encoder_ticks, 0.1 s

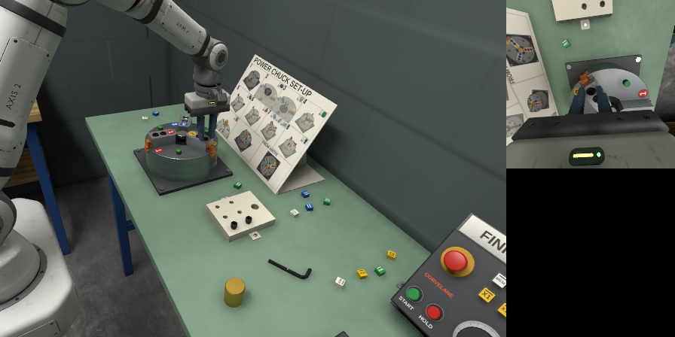R joints -14 27 98 0 55 110, 585 133 999, 0 0 -100, -99 10 0, 21. Torso joints 493. Base. Camera 146 -556 1474, 55 60 -58, 79 -61 12
1886,2355,3161,2046,2674,3303,21,493,0,0,2048

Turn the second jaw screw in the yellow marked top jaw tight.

1887,2358,3156,2048,2675,2983,21,493,0,0,2048
